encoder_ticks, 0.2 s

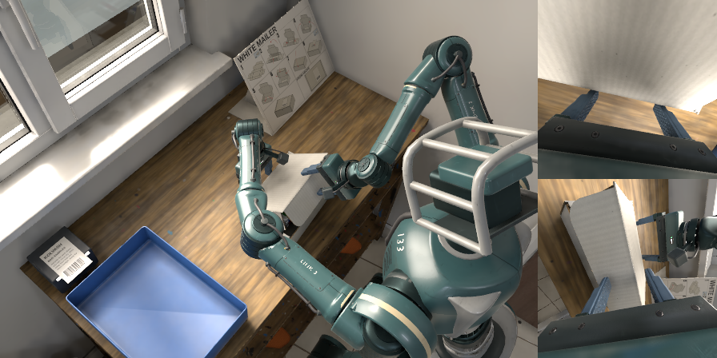R joints 135 19 -115 132 -107 68 22, 401 -35 164, 68 7 -73, 73 8 68, 60. L joints 94 2 -97 49 103 -92 54, 554 12 62, -12 -1 -99, -13 99 1, 95. Torso joints 263. Base. Camera 16 599 1185, 38 -45 -81, -76 -65 0
3579,2261,744,3553,827,2820,2294,60,3120,2069,944,2608,3218,1003,2668,95,263,0,0,2048

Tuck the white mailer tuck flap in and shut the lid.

3544,2261,722,3511,825,2794,2256,60,3128,2065,928,2605,3236,1008,2664,95,263,0,0,2048
